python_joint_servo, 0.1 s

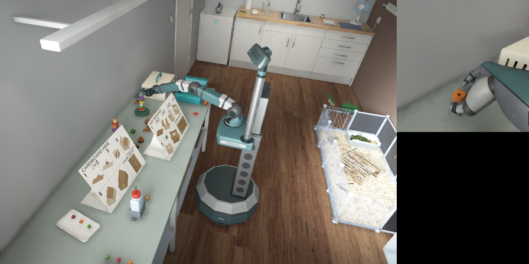R joints 13 70 44 11 57, 902 -156 817, 56 39 -73, 57 -82 -1, 28, tips 15 17 124, 15 76 125, 6 44 74. Torso joints 514. Base. Camera -3 1747 2074, 14 -79 -60, -97 -23 8
arm.servo_j([0.226, 1.230, 0.774, 0.196, 1.003])
arm.gripper.move(0.028)
arm.move_thumb(0.015, 0.017, 0.124)
arm.move_index(0.015, 0.076, 0.125)
arm.move_middle(0.006, 0.044, 0.074)
torso.move(0.514)
base.move(0.000, 0.000, 0.000)

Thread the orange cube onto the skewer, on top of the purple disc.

arm.servo_j([0.228, 1.266, 0.749, 0.179, 1.004])
arm.gripper.move(0.029)
